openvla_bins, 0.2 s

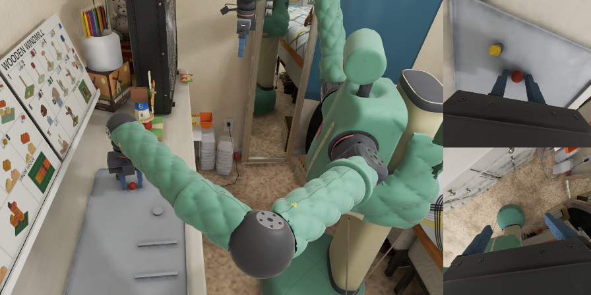R 83 -396 1299, -4 79 61, 15 -60 79, 110. L -275 114 1006, -4 79 61, 97 -10 21, 36. Base. Camera 1714, 5 -79 -61

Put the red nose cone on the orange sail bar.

128 128 128 128 128 128 255 128 128 128 128 128 128 29 128 128 128
